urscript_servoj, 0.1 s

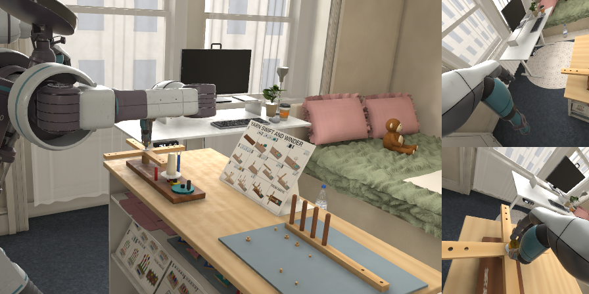R joints 111 8 -100 87 67 -48 38, 706 279 130, 0 0 -100, 62 78 0, 23, tips 21 34 153, 34 78 155, 9 77 155. L joints 71 119 -40 130 80 -67 61, 454 576 382, 0 0 -100, -82 -57 0, 119, tips 21 14 152, 30 -130 154, 6 -130 154. Torso joints 486. Base. Camera -526 -1398 755, 68 67 -29, 71 -70 7
servoj([1.9369, 0.1413, -1.7530, 1.5237, 1.1736, -0.8373, 0.6647]) # right
rq_move(206) # right
set_thumb([0.021, 0.034, 0.153]) # right
set_index([0.034, 0.078, 0.155]) # right
set_middle([0.009, 0.077, 0.155]) # right
servoj([1.2346, 2.0745, -0.6936, 2.2702, 1.4033, -1.1652, 1.0697]) # left
rq_move(0) # left
set_thumb([0.021, 0.014, 0.152]) # left
set_index([0.030, -0.130, 0.154]) # left
set_middle([0.006, -0.130, 0.154]) # left
set_torso([0.486])
set_base([0.000, 0.000, 0.0000])

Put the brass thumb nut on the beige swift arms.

servoj([1.9340, 0.1417, -1.7538, 1.5212, 1.1721, -0.8353, 0.6626]) # right
rq_move(238) # right
set_thumb([0.022, 0.047, 0.150]) # right
set_index([0.033, 0.072, 0.153]) # right
set_middle([0.009, 0.072, 0.153]) # right
set_base([0.000, 0.000, 0.0001])
